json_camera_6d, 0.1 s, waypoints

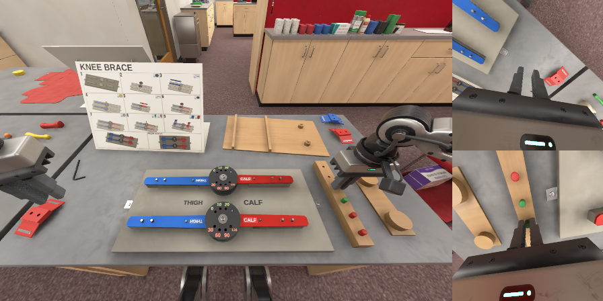R 323 97 429, -1 68 73, -100 0 -1, 10. L -350 87 297, 0 68 73, -92 29 -26, 18. Base. Head 0 47. Camera 427, 0 -68 -73
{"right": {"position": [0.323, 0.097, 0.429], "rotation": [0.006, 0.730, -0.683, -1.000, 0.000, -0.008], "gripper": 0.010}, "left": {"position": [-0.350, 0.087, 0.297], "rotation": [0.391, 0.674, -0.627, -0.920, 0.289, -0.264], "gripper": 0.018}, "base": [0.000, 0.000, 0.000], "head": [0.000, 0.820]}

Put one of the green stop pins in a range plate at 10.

{"right": {"position": [0.313, 0.069, 0.401], "rotation": [-0.002, 0.724, -0.690, -1.000, -0.004, -0.001], "gripper": 0.000}, "left": {"position": [-0.351, 0.087, 0.298], "rotation": [0.392, 0.670, -0.631, -0.920, 0.290, -0.264], "gripper": 0.018}, "base": [0.000, 0.000, 0.000], "head": [-0.003, 0.813]}
